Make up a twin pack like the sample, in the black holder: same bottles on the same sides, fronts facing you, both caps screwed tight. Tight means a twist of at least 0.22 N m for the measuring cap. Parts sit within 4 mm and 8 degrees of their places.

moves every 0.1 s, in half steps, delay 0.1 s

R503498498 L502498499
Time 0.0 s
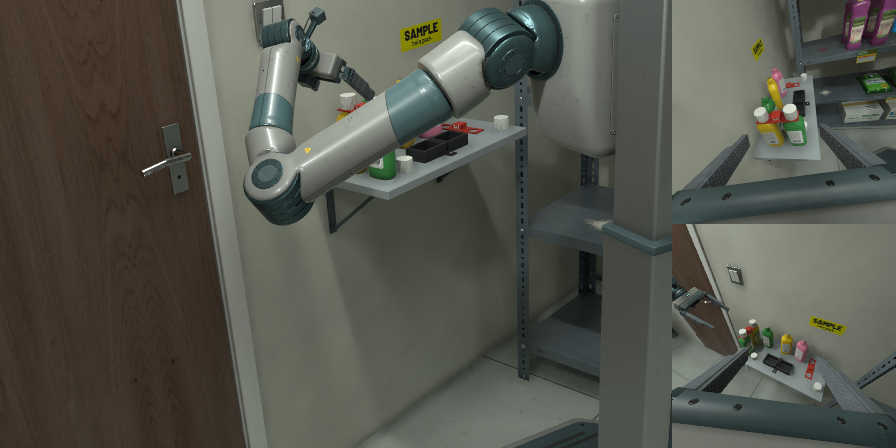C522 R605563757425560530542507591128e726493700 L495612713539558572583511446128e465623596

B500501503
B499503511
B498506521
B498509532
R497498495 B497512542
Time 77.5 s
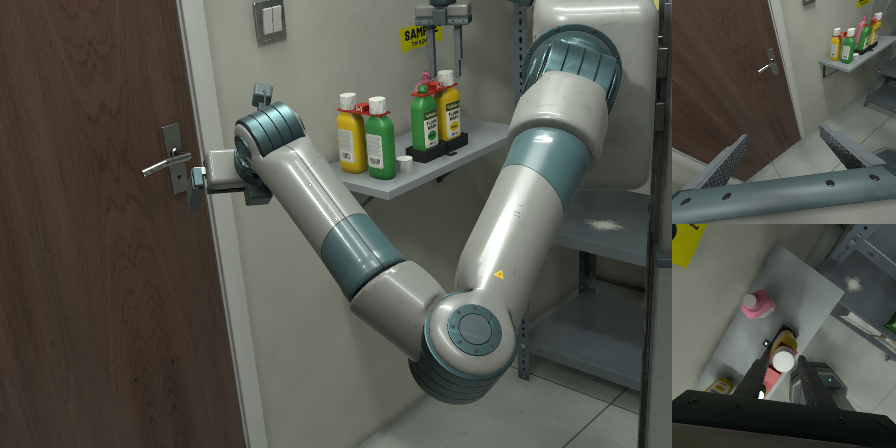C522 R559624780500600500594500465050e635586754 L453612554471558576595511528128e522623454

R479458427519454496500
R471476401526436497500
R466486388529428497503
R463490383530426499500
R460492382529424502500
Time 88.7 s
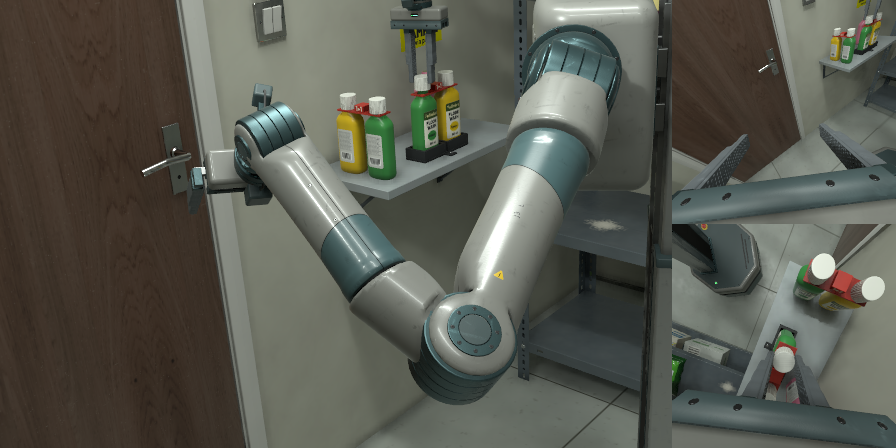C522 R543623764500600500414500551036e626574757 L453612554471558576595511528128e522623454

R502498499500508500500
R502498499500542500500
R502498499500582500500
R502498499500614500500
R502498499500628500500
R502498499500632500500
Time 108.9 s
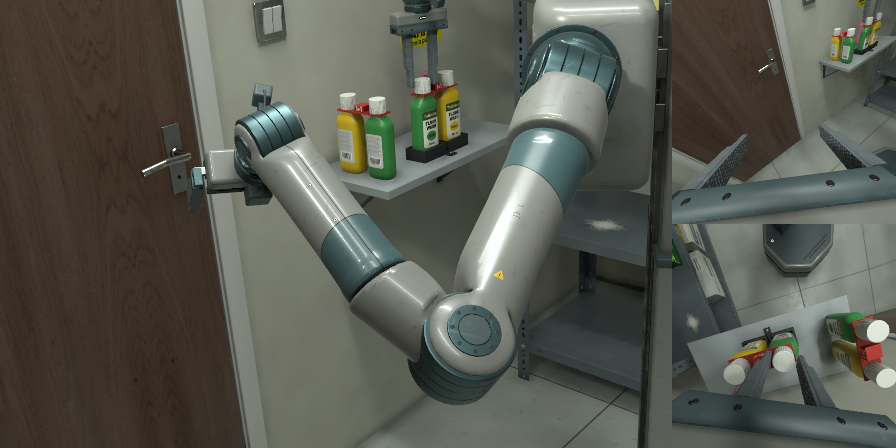C522 R542625764500600500406500466046e626575757 L453612554471558576595511528128e522623454

R503498498500500500460
R505498497500500500463
hold
R505498497500524500500
R505498497500564500500
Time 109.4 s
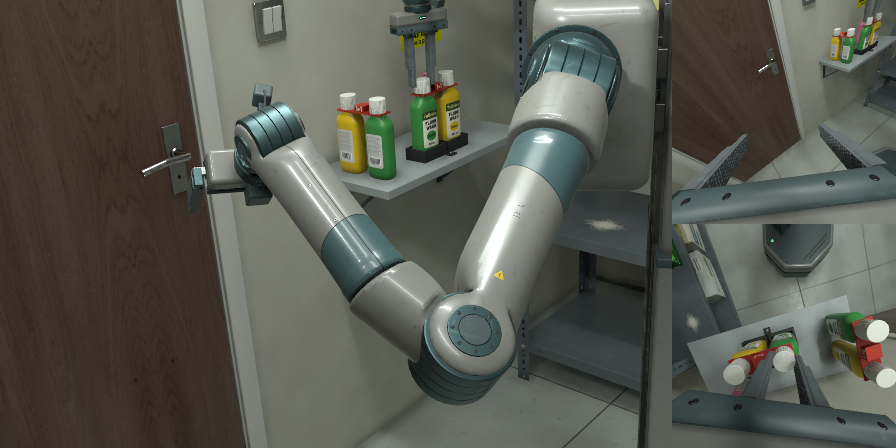C522 R542625764500600500406500466036e626573757 L453612554471558576595511528128e522623454

R505498497500602500500e500502500
R505500497500624500500
R503500498500632500500
R503500498500636500500e503500501
R503500498500636500500
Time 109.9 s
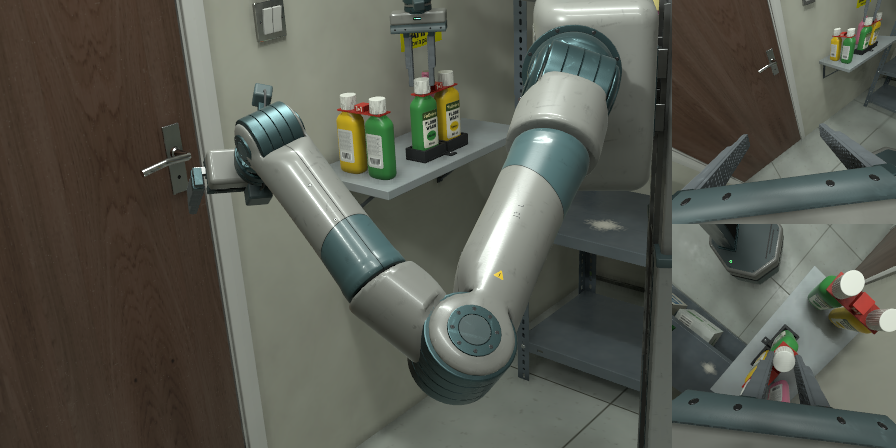C522 R542625764500600500405500530036e626573757 L453612554471558576595511528128e522623454

R503500498500638500500
R503500498500638500500e503508501
R503500498501638502500e498516504
R503500498501636502500
R503500498501636502500
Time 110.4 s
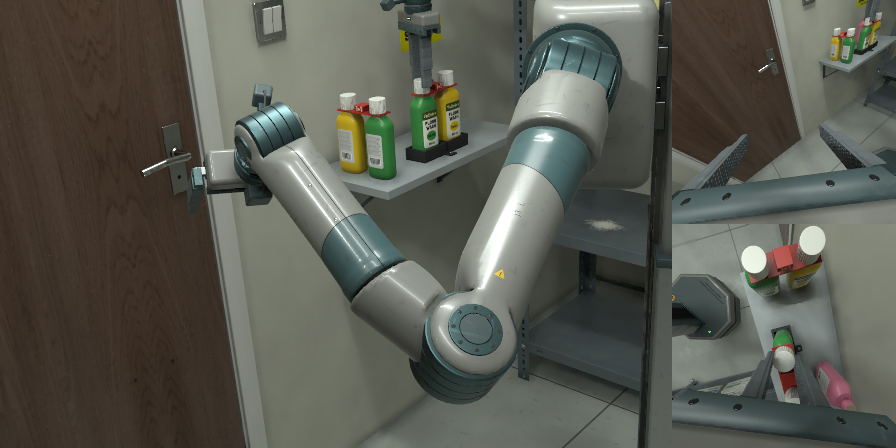C522 R543626764501600500472500596036e626573757 L453612554471558576595511528128e522623454

R502500499501636502500
R502500499501636502500
R502500499501638502500
R502500499501638502500
R502500499501638502500
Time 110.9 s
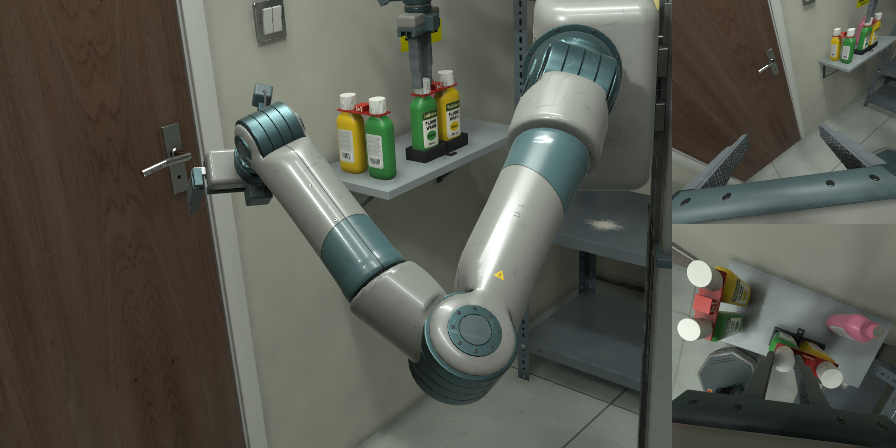C522 R543626764501600500563499578036e626573757 L453612553471558576595511528128e522623454

R502500499501636502500
R502500499501618502500
R503498501501584502500
R503498501501554502500e497502499
R503498501501536502500
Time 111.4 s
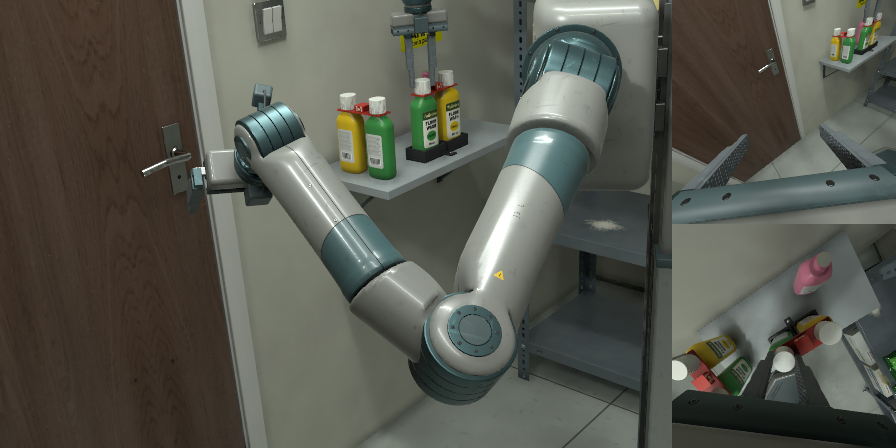C522 R543626764501600500600499502036e625575757 L453612553471558576595511528128e522623454

R503498501501528502500
R503498501501526502500
R503498501501526502500
R503498501501526502500
R502498499501526502500
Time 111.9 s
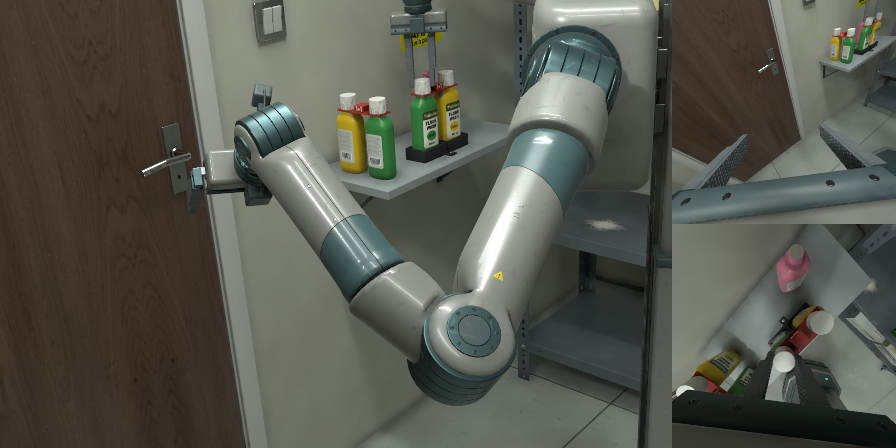C522 R543626764501600500598499479036e625577757 L453612553471558576595511528128e522623454

R500498500501526502500
R500498500501526502500
R503498501501526502500
R503498501501524502500
R504498500500498500500
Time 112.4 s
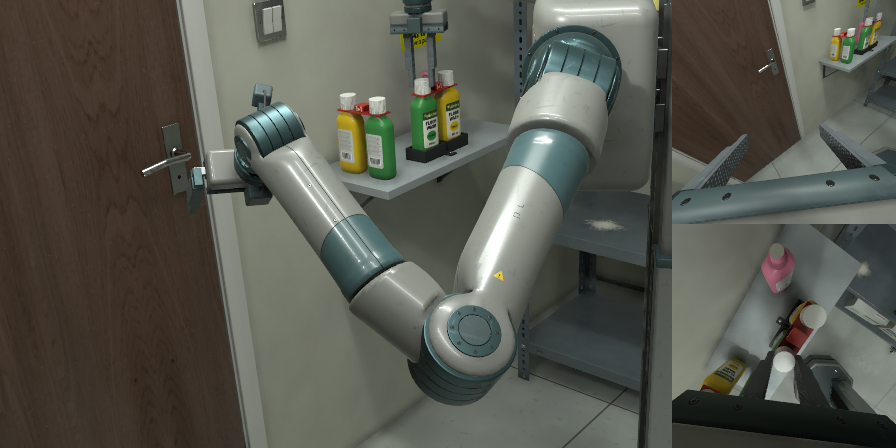C522 R543626764500600500593499463036e625575757 L453612553471558576595511528128e522623454

hold
hold
hold
hold
R503498498500502500500e506478499
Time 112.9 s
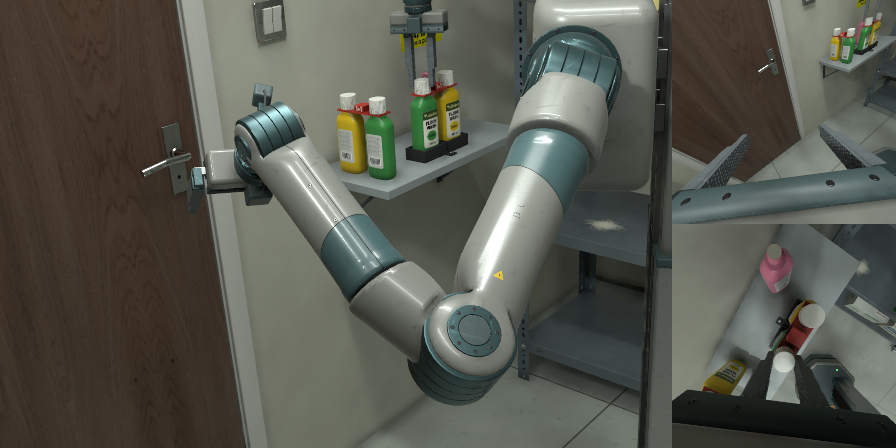C522 R543626764500600500593499462036e626575757 L453612554471558576595511528128e522623454

R503498498500506500500e503462498
R505498497500510500500e505456497
R505498497500512500500e507456496
R505498497500512500500e502460496
R505498497500510500500e502464496
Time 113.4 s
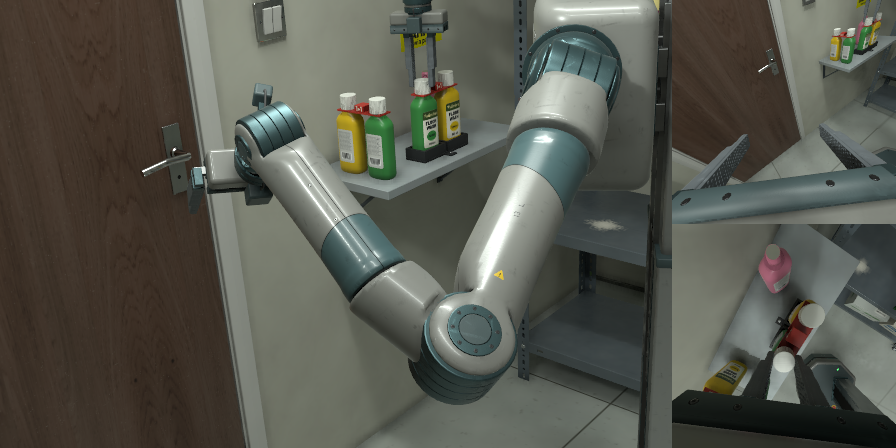C522 R543626764500600500592500460036e626569757 L453612554471558576595511528128e522623454

Re501476497
hold
R503498498500506500500
hold
hold
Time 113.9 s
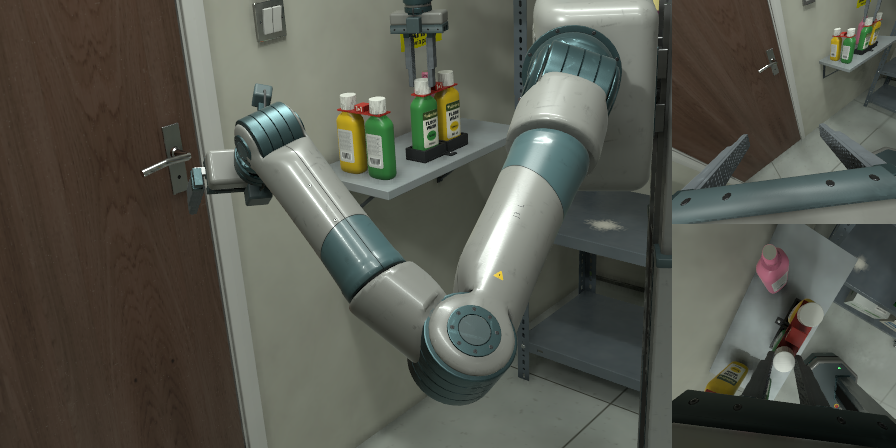C522 R543626764500600500591500458036e627564756 L453612554471558576595511528128e522624454

hold
R503498498500506500513
hold
hold
R503498498500504500500
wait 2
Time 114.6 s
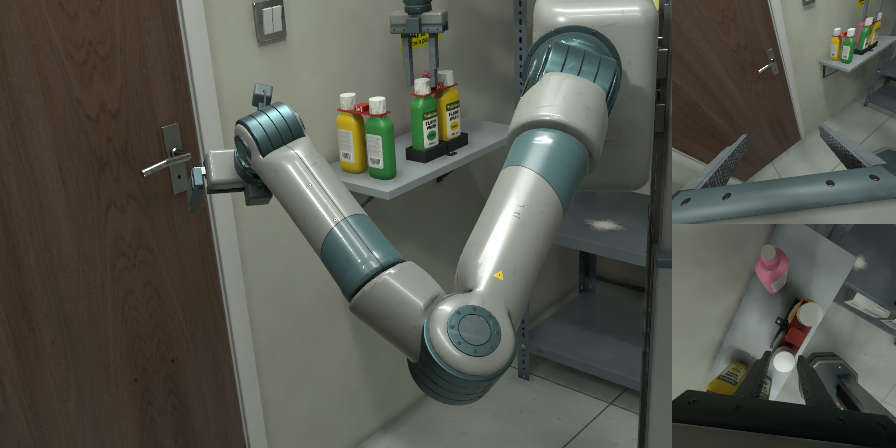C522 R543626764500600500590500457049e627564756 L453612554471558576595511528128e522623454

R506498499
hold
hold
hold
hold
R502472496
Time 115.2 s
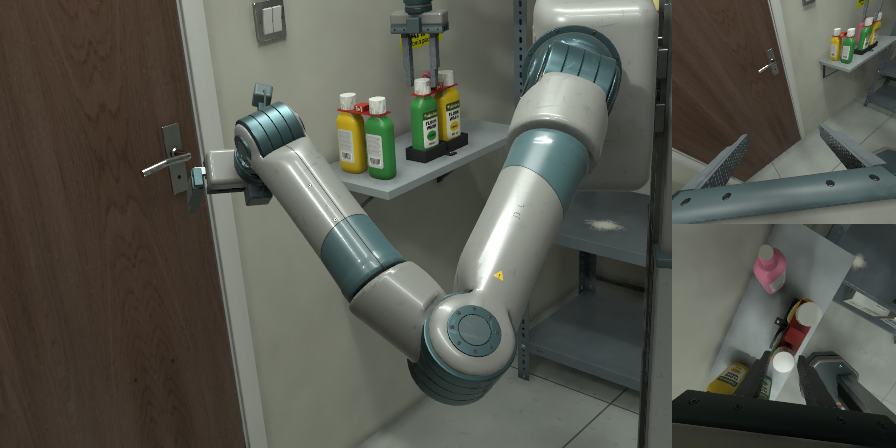C522 R543626764500600499590499456049e627564756 L453612554471558576595511528128e522623454

R505444493502496499512
R510422481510478497500
R513416467520460495511
R515426462528442493500
R513438467533432493505
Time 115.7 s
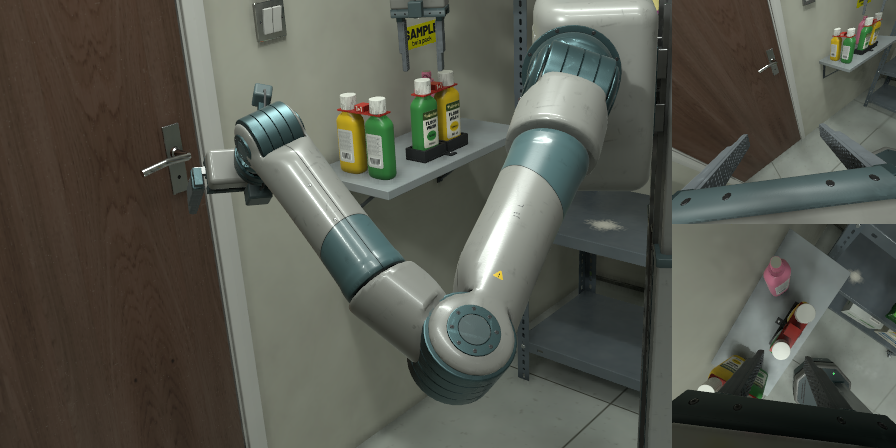C522 R544614761502600506595501469073e627557755 L453612554471558576595511528128e522623454

R512450472535428496500
R508456477534430499500e522482490
R506464478531438501500e526486489
R504470484523452500500e523488491
R505480488514470501500
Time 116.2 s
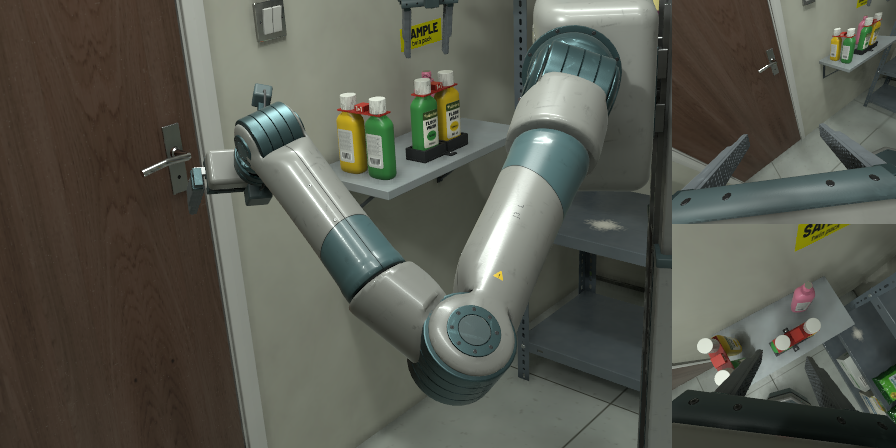C522 R545605756495595530599501516078e631551753 L453612554471558576595511528128e522623454

R503490494507484500503
hold
hold
hold
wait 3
R527498487e524484489
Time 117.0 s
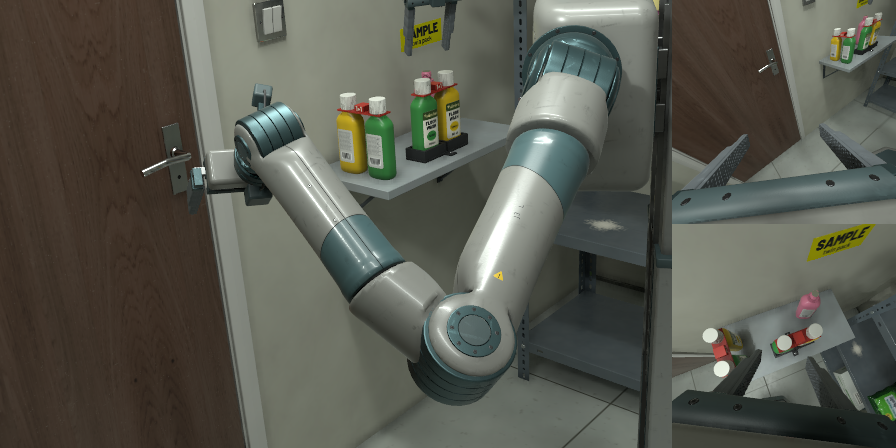C522 R545603754491594533597500526081e633551752 L453612554471558576595511528128e522624454

R554498474e552470475
R584496458e585454456
R604496447
R604498447
R587500455
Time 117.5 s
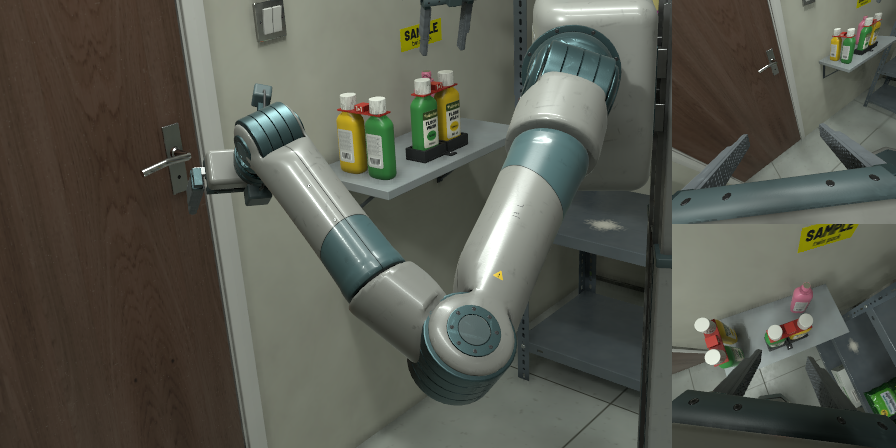C522 R556603749491594534597500526081e645544746 L453612554471558576595511528128e522623454

R558502469
hold
hold
hold
hold
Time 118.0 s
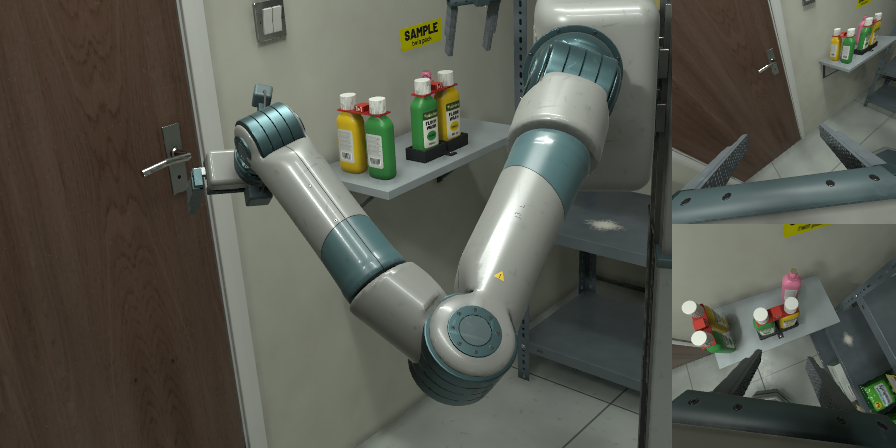C522 R567603743491594533597500526081e657539738 L453612553471558576595511528128e521624455

hold
hold
hold
hold
hold
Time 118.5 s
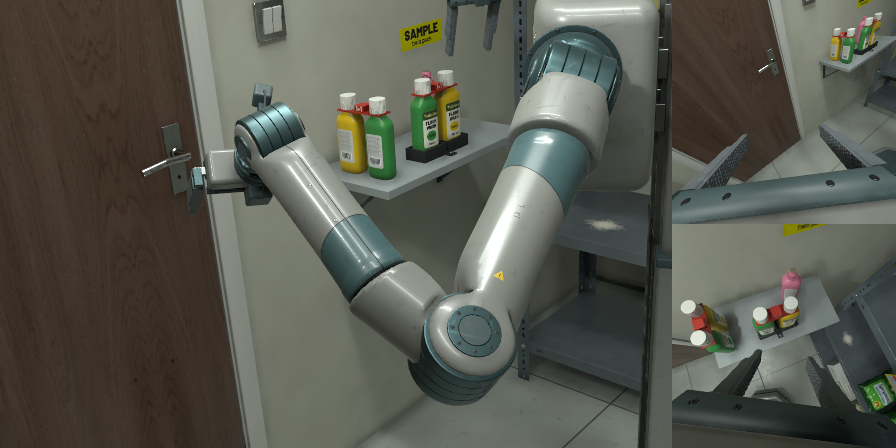C522 R568603743491594533597500526081e657539738 L453612553471558576595511528128e521623455

hold
hold
hold
hold
hold
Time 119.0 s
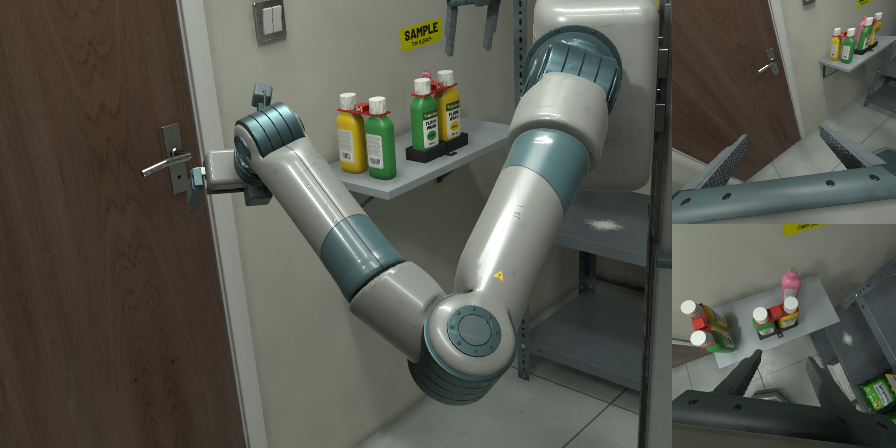C522 R568603743491594533597500526081e657539738 L453612554471558576595511528128e521623455

done
